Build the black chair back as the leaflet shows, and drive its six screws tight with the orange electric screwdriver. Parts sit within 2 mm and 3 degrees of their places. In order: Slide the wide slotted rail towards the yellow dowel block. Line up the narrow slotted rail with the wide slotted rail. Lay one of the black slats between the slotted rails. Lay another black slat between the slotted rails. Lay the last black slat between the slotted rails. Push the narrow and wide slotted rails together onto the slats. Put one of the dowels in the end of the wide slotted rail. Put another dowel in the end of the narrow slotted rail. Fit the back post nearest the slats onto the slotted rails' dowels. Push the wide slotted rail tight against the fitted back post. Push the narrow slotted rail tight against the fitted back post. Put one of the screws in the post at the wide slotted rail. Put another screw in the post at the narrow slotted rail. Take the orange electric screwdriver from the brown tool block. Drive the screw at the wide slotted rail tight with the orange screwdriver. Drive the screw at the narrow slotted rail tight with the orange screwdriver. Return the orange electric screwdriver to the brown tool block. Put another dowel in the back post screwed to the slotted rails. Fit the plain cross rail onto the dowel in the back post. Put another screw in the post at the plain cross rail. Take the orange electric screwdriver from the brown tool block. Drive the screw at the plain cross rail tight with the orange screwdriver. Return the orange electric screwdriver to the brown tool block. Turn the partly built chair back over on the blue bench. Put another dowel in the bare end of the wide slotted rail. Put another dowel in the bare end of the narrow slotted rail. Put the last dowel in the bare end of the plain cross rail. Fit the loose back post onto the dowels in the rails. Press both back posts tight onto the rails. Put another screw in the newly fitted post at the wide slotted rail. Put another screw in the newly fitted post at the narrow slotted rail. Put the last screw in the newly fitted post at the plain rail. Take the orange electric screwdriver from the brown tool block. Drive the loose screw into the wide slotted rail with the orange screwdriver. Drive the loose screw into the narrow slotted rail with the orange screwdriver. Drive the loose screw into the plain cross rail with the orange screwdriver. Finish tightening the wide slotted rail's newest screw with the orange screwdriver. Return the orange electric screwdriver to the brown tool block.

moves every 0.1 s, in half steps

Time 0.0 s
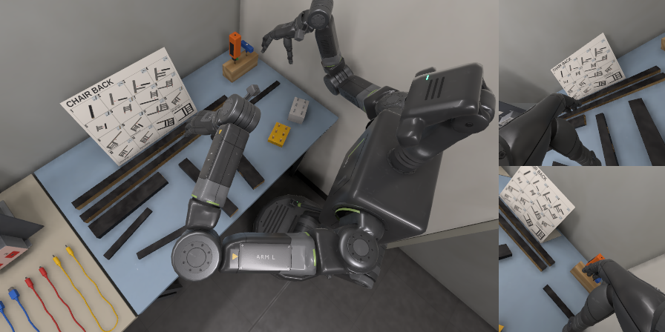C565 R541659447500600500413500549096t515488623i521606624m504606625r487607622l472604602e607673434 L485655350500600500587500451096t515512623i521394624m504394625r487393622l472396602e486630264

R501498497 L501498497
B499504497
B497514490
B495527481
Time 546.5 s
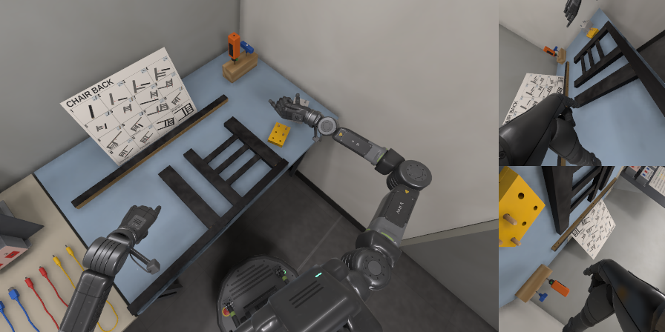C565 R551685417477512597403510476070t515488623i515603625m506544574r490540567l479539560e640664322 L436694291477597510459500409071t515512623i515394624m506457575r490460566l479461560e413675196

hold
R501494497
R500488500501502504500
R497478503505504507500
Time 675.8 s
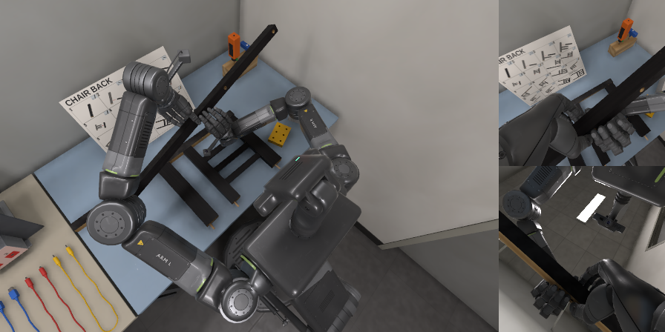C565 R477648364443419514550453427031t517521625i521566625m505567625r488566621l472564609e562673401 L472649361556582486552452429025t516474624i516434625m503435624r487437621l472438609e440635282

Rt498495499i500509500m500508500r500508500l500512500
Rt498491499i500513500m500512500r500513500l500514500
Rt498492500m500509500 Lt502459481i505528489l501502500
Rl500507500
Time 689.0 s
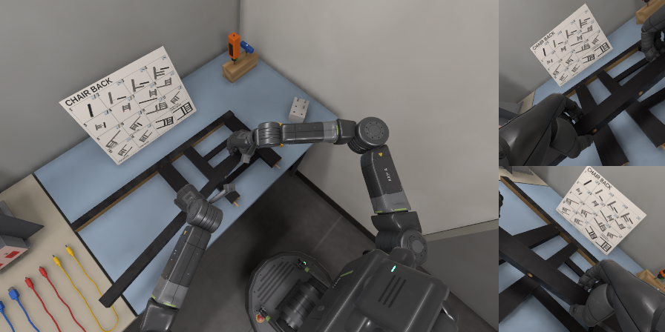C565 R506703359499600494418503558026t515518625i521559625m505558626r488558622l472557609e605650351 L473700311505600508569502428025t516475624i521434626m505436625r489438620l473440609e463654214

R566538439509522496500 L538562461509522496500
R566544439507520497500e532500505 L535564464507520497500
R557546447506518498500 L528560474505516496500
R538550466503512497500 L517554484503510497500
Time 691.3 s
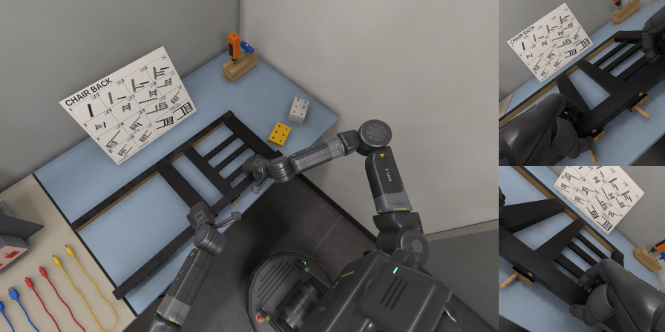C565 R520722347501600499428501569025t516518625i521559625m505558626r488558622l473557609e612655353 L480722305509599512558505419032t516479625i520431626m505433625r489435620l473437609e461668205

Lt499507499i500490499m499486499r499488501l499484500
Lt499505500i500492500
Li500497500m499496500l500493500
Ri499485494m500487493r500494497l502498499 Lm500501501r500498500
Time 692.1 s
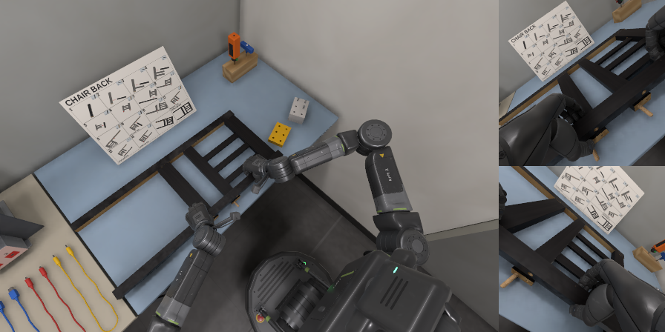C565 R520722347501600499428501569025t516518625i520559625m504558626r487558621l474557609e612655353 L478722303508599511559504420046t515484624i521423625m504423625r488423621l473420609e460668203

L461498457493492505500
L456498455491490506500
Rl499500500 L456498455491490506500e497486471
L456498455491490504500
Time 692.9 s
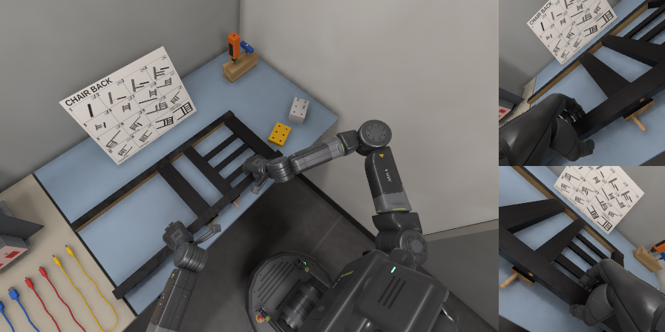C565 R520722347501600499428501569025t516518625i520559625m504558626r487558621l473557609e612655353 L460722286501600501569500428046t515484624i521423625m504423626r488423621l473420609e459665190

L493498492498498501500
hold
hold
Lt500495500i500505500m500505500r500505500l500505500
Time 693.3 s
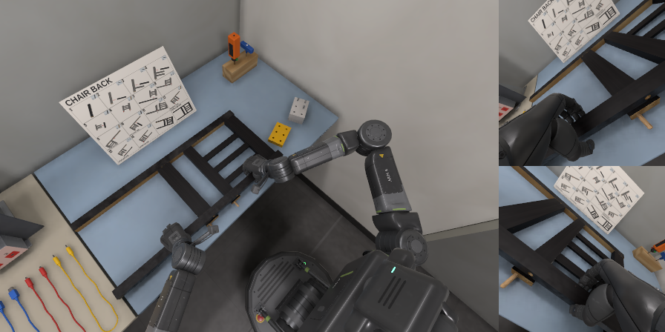C565 R520722347501600499428501569025t516518625i520559625m504558626r487558621l473557609e612655353 L459722285500600500570500429046t515484624i521423625m504423626r488423621l473420609e459665189

hold
Li500505500m500505500l500505500
Lt500496500i500505500m500506500r500504500l500505500
Rt501539487l499499500 Lt500496500i501505500m500505500r500504500l500505500
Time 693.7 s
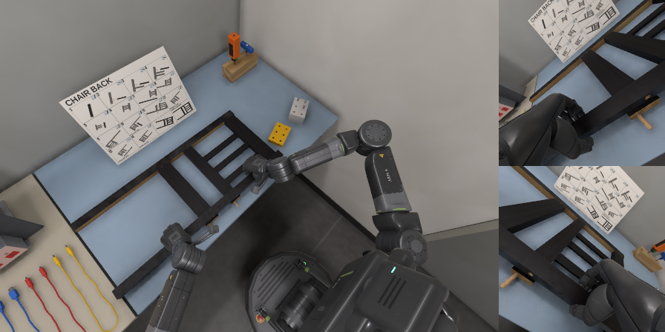C565 R520722347501600499428501569025t516518625i520559625m504558626r487558621l473557609e612655353 L459722285500600500570500429035t515479624i520429625m504429626r488428621l473426609e459665189

Li501505500m500506500r500504500l500505500
Lt499496500i500506500m500501500r500504500l500505500
Lt500499500i500501500m500501500r500506500l500506500
Rl500498500 Lt501486497i499507498m500504498r500506500
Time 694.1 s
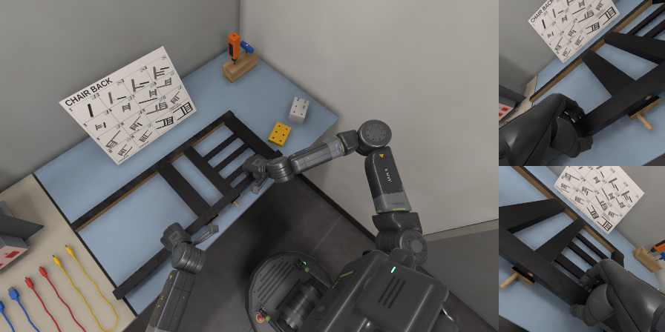C565 R520722347501600499428501569025t515518625i520559625m504558626r487558621l472557609e612655353 L459722285500600500570500429030t515477625i521433626m504432626r488433622l473432609e459665189

Lt502472491i499514495m500508497r500503499
Lt504463486i499518494m500510496r500505498
Ll500502500
Rl500497499 Lt504464486i500519494m500511497r500505499
hold
Ll500503499
Lt504464485m501510496
hold
R507494495 L506494493
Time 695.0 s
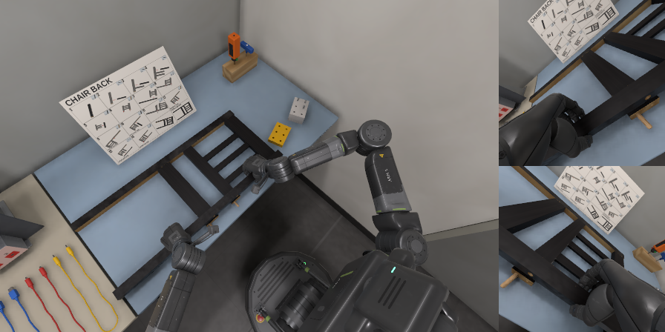C565 R520722347501600500428501569025t515518625i520559625m504558626r487558621l472556609e612655353 L459722285500600500570500428026t515475624i521434625m504434625r487434622l472434609e459665189

R515486488e508486499 L514486486
R523482478 L525482477
R533486470 L534486467
R539496463 L541494462
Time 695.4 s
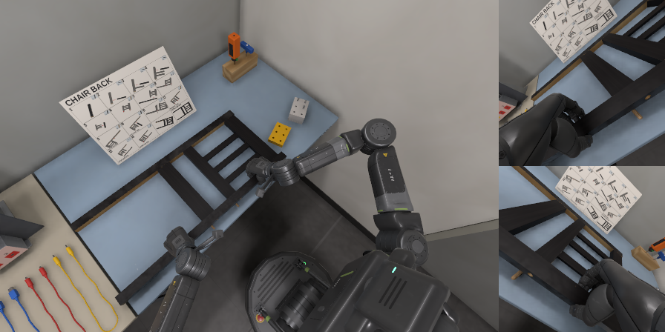C565 R524720343501600500427501569025t515518625i520559625m504558626r487558621l472556609e615653353 L463720281500600500570500428026t516475624i521434625m504434625r487433622l473434609e460664186

R541498462499500498500 L543496461497498499500
R537502464 L541498462e502494484
R533504470 L536502466e502496484
R523512478 L526510474499498498500e503502490
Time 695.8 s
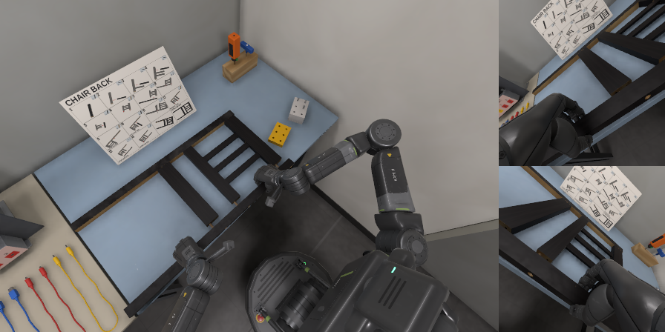C565 R532721335501600499427501568025t515518625i520559625m504558626r487558621l472556609e619654353 L471720273500600500570500429026t516475624i521434625m504434625r487434622l473434609e460664181

R512518491 L513518489
R502526499t501539487l502497499 L502526499
R497528503 L497528503
R497524503e492506501 L497522503500498500500t503464485r501506498l501502500
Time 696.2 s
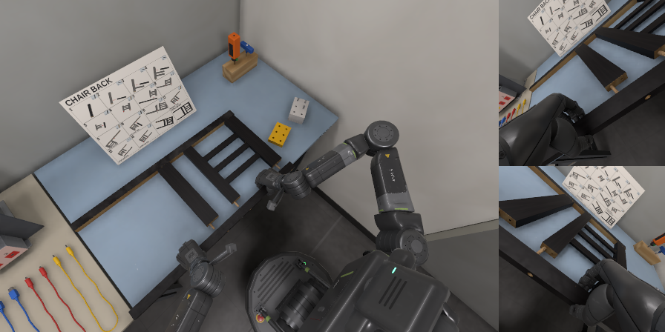C565 R533726334502600499427502568025t515518625i520559625m504558626r487558621l473556609e619657353 L472726272501600499570499429026t516475624i521434625m504434625r487434622l473434609e460666181

R497514503l501498500 L497514503
R497506503 L497506503
hold
hold
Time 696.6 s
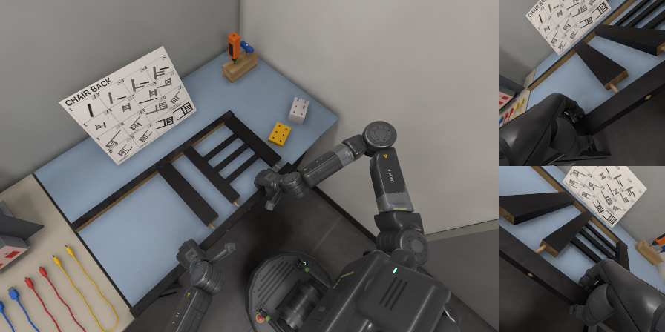C565 R532728335501600499427502568025t515518625i520559625m504558626r487558621l473557610e618657353 L472728273501600499571499429026t516475624i522434625m504434625r488434622l473434609e460667182

hold
R497500503 L499500503
R496502506l500497499 L495500504
R494502507 L494500507
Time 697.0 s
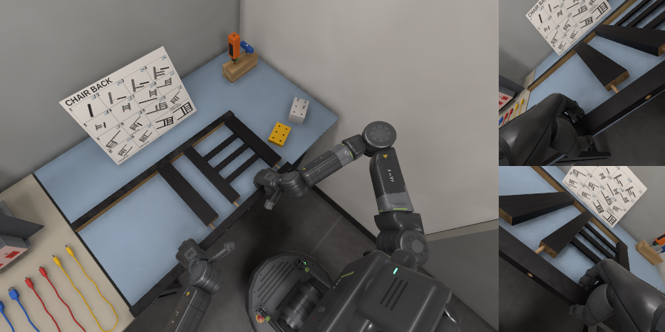C565 R531728336502600499427502568025t515518625i520559625m504558626r487558621l472556610e617657353 L471728273501600499571499429026t516475624i522434625m504434625r488434621l473434609e460667182

R494500507 L494500507
R494500507 L492500507
R494500507 L492500507
R492500507 L494500507
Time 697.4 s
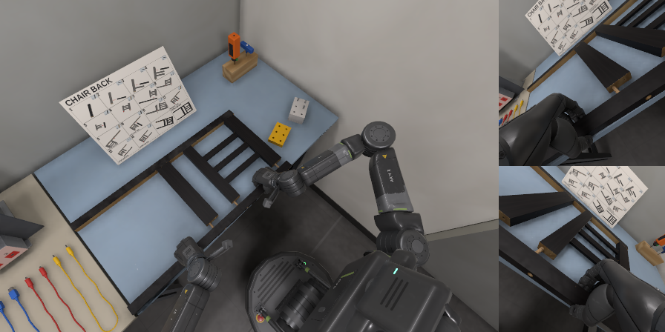C565 R530728337502600499427502568025t515518625i520558625m504558626r487557621l472556610e617657353 L470728275501600499571499429026t516475624i522435625m504434625r488434621l473434609e460667183

R493500509 L494500507
R492500507 L492500507
R492500507 L494500507
L497500503
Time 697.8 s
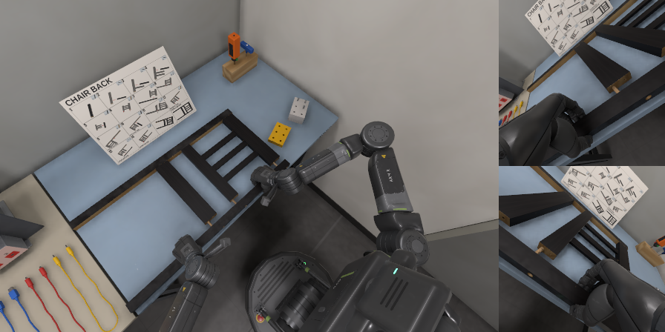C565 R528728339502600499427502568025t515518625i520558625m504558626r487557621l472556610e616657353 L468728276501600499571499429026t516475624i522435625m504434625r488434621l473434609e460667184

hold
Ri500486495m501488495r501495498l501497499 L500500500
hold
R500498500 L500498500
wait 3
R502498499500500500500t500534490i500488495m500490495r501496498l501498499 L502498499500500500500t502468489i499515495m500508498r500504499l500501500
Rt500515497i500495498m500496498r500498499l500499500 Lt501486497i499507498m500503499r500502499
Rt500499500i500501500m501500500r500501500l500501500 Lt500501500i500499500m500499500r500499500l500499500
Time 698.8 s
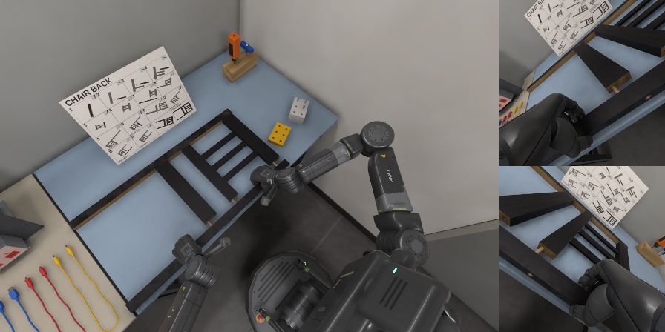C565 R528728339502600499427502568027t515517625i521559625m504558626r488558621l472556609e616657353 L468728276501600499570499429027t516476625i521434625m504434626r488434621l473434609e460667184

Rt500499500m501501500 Lt500501500
Rt500499500i500502500m500502500r500502500l500502500 Lt500501500i501498500m500498500r500498500l500498500
Rt499499500i500502500m500503500r500503500l500503500 Lt500501500i500498500m500498500r500497500l500497500
Rt500497499i500505500m500505500r500505500l500505500 Lt500504500i500496500m500496500r500495500l500494500
Rt499496499i500512500m500514499r500511500l498514500 Lt500508499i500491500m500491500r500490500l500489500
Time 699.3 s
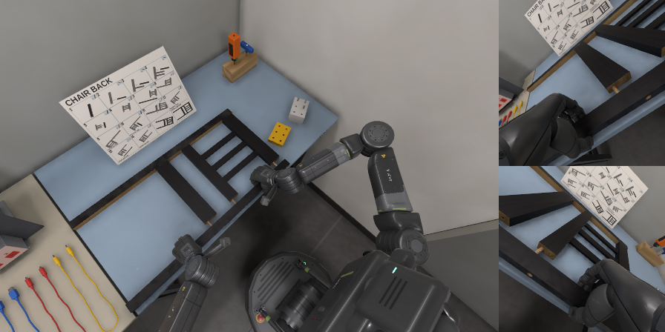C565 R528728339502600499427502568033t515514625i521562625m504562626r488561621l473560609e616657353 L468728276501600499571499429033t515479625i522431626m504431626r488430621l473431609e460667184

Rt500496499i500515500m500517499r500515500l500519500 Lt500506500i500492500r500492500l500490500
Rt500501500m500513500r500513500 Lt500503500
Rt500504500i500508500m500506500r500508500l501509499 Ll499497500
Rt500505500m500501500 Lt500499500
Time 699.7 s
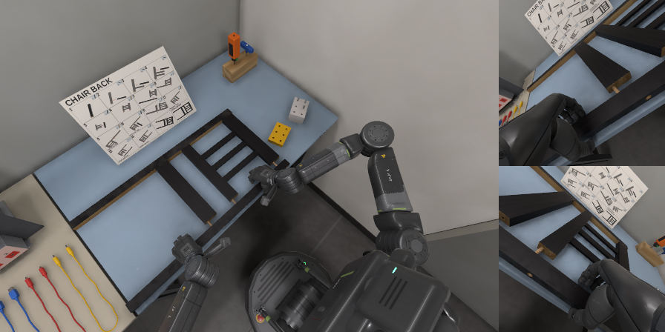C565 R528728339502600499427502568049t515513624i521577625m504578625r488576621l473578609e616657353 L468728276501600499571499429047t515485625i522423626m504423626r488422621l473421609e460667184

Ri500502500
Ri500499500l500501500
Ri500499500
Rt500502501
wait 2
Rt500502500
R500500500
R501500502
Rt500503499
hold
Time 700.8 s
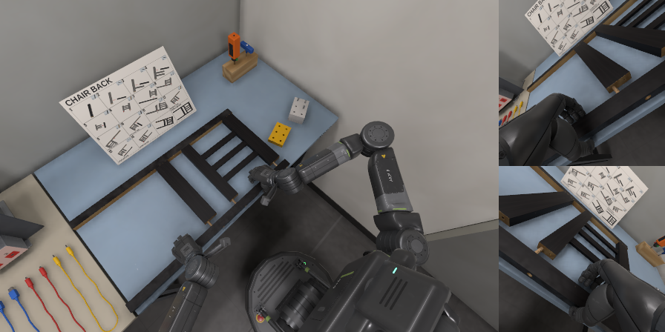C565 R528728339502600499427502568047t515515625i521577625m504578625r488577621l473580609e616657353 L468728276501600499571499429046t515484624i522423626m504423626r488422621l472420609e460667184

hold
R500486500 L500484500
R500470500t499504500 L500470500
R500450500 L502454499
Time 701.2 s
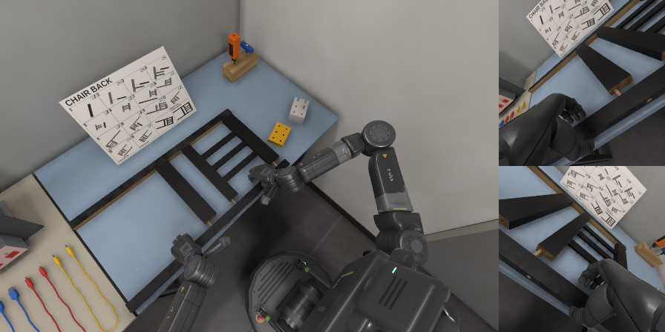C565 R528726339502600499427502569047t515515624i521577625m504577625r488577621l473580609e616656353 L468725277501600499571499429046t515484624i522423626m504423626r488422621l472420609e460666184

R500444500 L502448499
R500452500 L502454499
R502466499t500499500 L502468499
R502482499498500501500t501498500 L502484499
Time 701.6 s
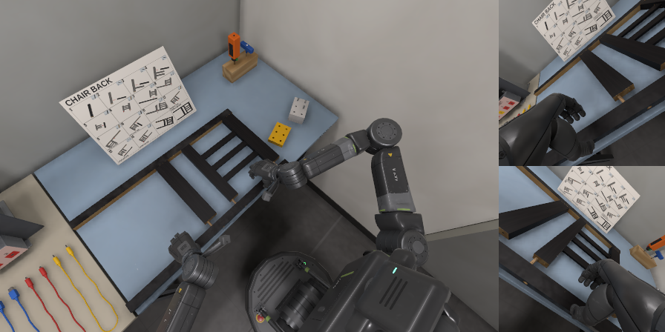C565 R528716339502600499427502569044t514518624i521577625m504577625r488577621l473580609e618652353 L468716276501600499571499429046t515484624i522423626m504423626r488422621l472420609e460663183

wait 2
Rt500499500
hold
Lt500503501i500495501m500498500r500501500
Lt500511501i500486501m500491501r500513496l501506500
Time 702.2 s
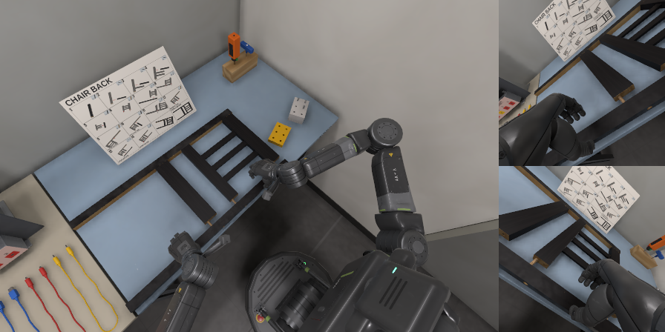C565 R528716339501600498427502569046t515516624i521577625m504577625r488577621l473580609e618652353 L468716277501600499571499429050t515486625i522420626m504422626r488423621l472420609e460663183

Lt500521500i501481501m501481501r501533476l504526492
Lt500524498i502477498m502476500r502536457l507541471
Lt500518497i502484497m502480498r500523453l505533456
Lr500505470l502515462
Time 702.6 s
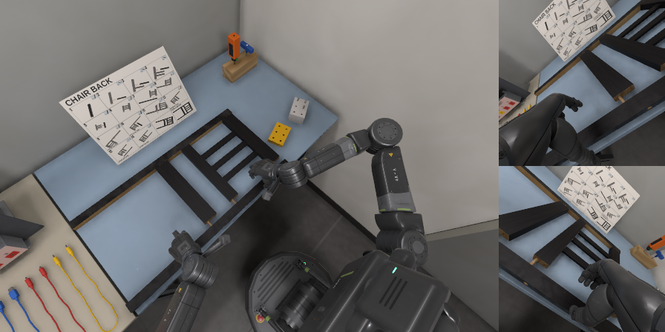C565 R528716339501600498427502568046t515516624i521577625m504577625r488577621l473580609e618652353 L468716277501600499571499429096t515509624i523396625m506398626r489460580l479460583e460663183

Lm501495499l500501478
Lr501500495l501500494
Lr501500498l501500498
Ll501500498
Rt500498500i500503500 Lr500500499l500499498
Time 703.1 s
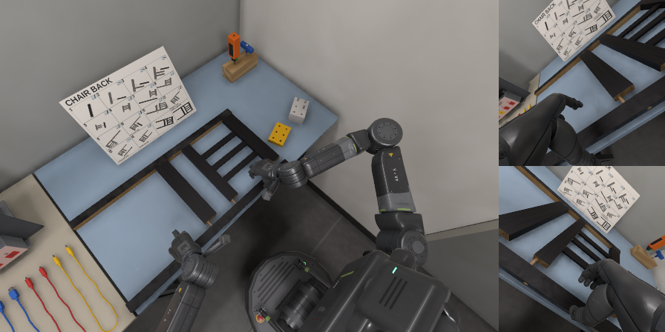C565 R528716339501600498427502568046t515516624i521577625m504577625r488577621l473580609e618652353 L468716277501600499571499429096t515512623i523398625m507393625r490459567l479462561e460663183

Rt500491501i501511502m500506501r500492498l500497500
Rt500481501i502520501m501516502r501477485l503479495
Rt500476499i502521500m502524501r502463461l506463479
Rt500480498i502517497m502523499r502473454l506463458
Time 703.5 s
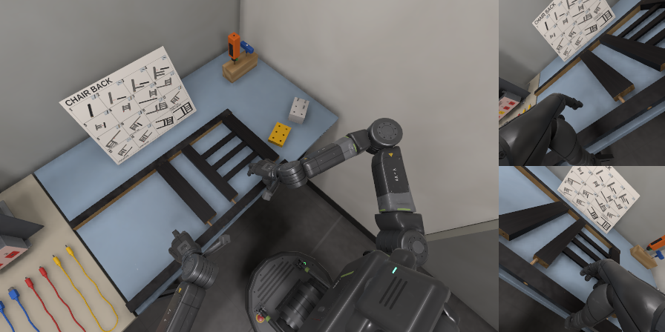C565 R528716339501600498427502568087t515495625i523599626m506597627r489545595l477550597e618652353 L468716277501600499571499429096t515512623i523398625m507393625r490460566l479461560e460663183

Rr502487464l503481457
Rr501498484l501495475
hold
Ri500501500r500500496l500500497
Rr500500498l500500498
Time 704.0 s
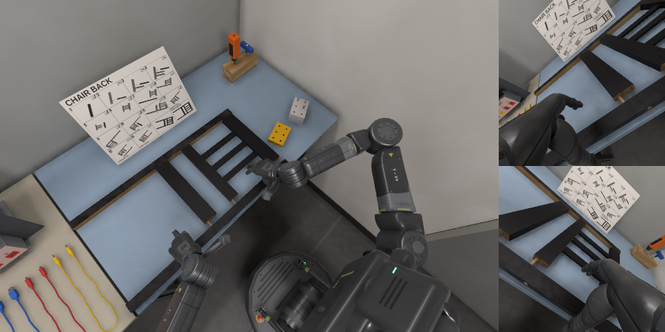C565 R528716339501600498427502568096t515488623i524606624m506607625r490540569l479538562e618652353 L468716277501600499571499429096t515512623i523398625m507393625r490460566l479461560e460663183

Rr500500498
Rr500500499l500501499
hold
Rr500501499
R503498497500498500500t500508501i500497501m500496500 L498496501501502502500t500490502i500502500m500504500
R503494490500492500500t500514501i500491501m500491500e502494499 L488486507501510502500t500485502i500507500m500510500
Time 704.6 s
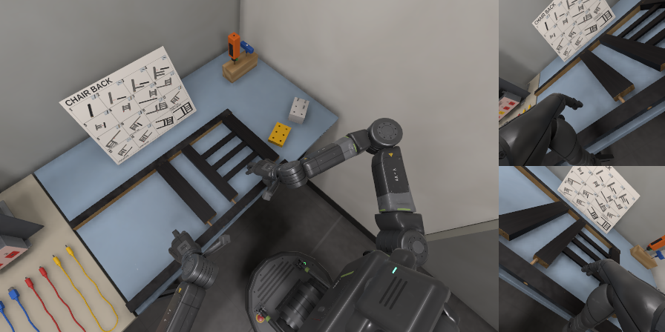C565 R528716339502600498427502568096t515490623i524606624m506606625r490540566l478539560e618652353 L468716277501600499570499429096t515511623i523399626m507394625r490460566l479461560e460663183

R503488481501484502500t500516501i500489501m500488500e508488499 L475474514500518500500t500483501i500509499m500513500e501486491
R507482474501474502500t500513500i500488500m500488500 L465464520500528500500t500487500i500506499m500513500
R508476467500466500500t500513500i500489500m500488500 L458458523502534499500t500488500i500508499m500512500
R509478462500462500500t500515500i500488500m500488500 L455456527502536499500t500487500i500511500m500512500
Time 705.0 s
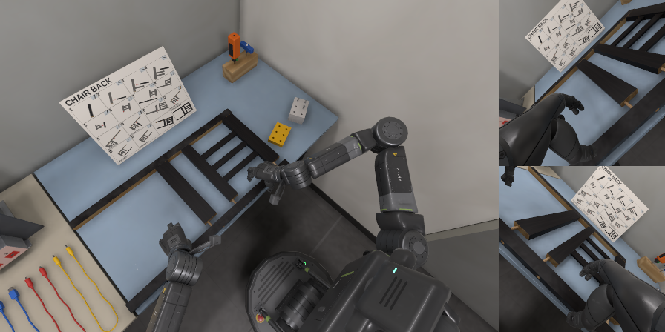C565 R529713334501600499416502554068t515508624i524590625m506591625r490540566l478539560e621650352 L461710281501600499556499417068t515492624i523408625m507410625r490460566l479461560e460660182

R507476463500464500500t500516500i500488500m500488500 L455456527503536501500t500484500i500512500m500512500
R509476462500464500500t500513500i500489500m500488500 L455456527501536502500i500512500m500512500
R509476462501464502500t500509500i500488500m500488500 L458460525501532502500t500491500i500512500m500512500
R509476462499462503500t500508500i500488500m500488500 L471468518501526502500t500492500i500512500m500512500
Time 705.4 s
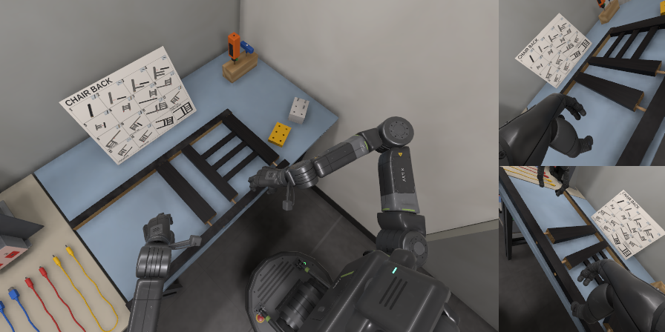C565 R530708326501600500405501530037t515524624i524576626m506576625r490540566l478539560e625649352 L451701287501600499533499406037t515476624i523424625m506425625r490460566l479461560e460658185

R507476463498462501500t500501500i500488500m500488500 L483480511503516501500t500498500i500512500m500511500
R507476463500464500500t500502500i500494500m500495500e506486498 L493490505502508499500t500498500i500505500m500505500
R509478462500464500500t500499500i500499500 L498496501t500501500i500501500m499500500
R508476460498462501500t501510497i499496498m500497498r500500498l500500499 Lt501490498i500504499m500503499r500500499l500500499
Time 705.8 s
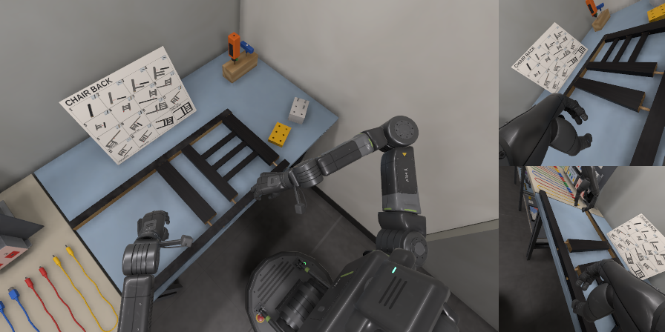C565 R531704318501600500400501503024t515527624i524566626m506567625r490540566l478539560e626647351 L449699288501600500526500403024t515473624i523434625m506434625r490460566l479461560e460658187

R509476462498464501500t500502500i500498500m500498500r499500500 Lt500498500i500502500m500502500r501500500l501500500
R508478465500466500500t501508498i500495499m500495499r500500499 Lt500491498i500505499m500505499r500500499l500500499
R507480469500470500500t501516495i499491498m500491497r500500498l501500498 Lt501481493i499510497m499510496r500500497l501499498
R505486479500478500500t500497501i500501500m500501500r500500501l501500501 Lt499503500i500499500m500499500r499500500l500499500
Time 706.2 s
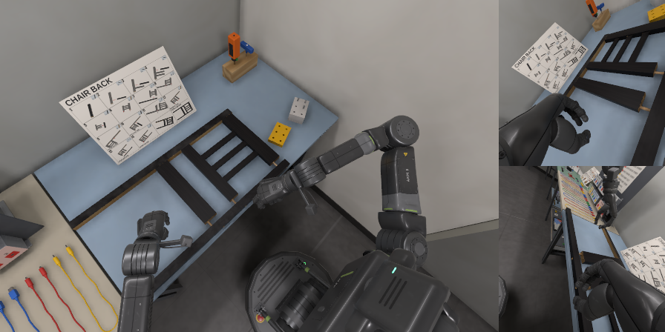C565 R533700311501600500402501478009t516537622i523560624m506561624r490540565l478539559e626646351 L448699288501600500526500403008t516463622i523439624m506439624r490460565l479461559e460658187

R504492488498488501500t499493502m500503501r500500501 Lt499508502r500500501l500500501
Lm501494503
Rm500502501 Lr500500501
R501498497500500500500
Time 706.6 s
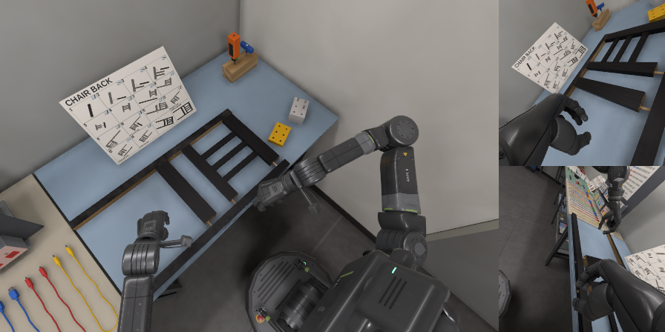C565 R533699310501600500404501473019t515530624i523564625m506564625r490540566l479539560e626647351 L448699288501600500526500403019t515470624i523436625m506436625r490460566l478461560e460658187

hold
B501500499
B505501491
B514504478
